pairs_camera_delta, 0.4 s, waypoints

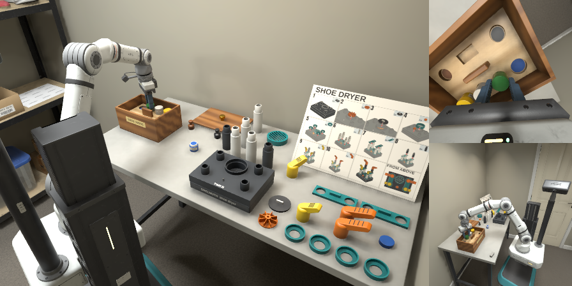R -301 -182 1484, 5 83 56, -43 -49 76, 37. Base. Camera 752, -4 -83 -55

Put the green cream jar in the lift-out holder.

position x=+0 y=-2 z=-1 grip=+15 | base forward=+0 left=+0 turn_left=+0.0
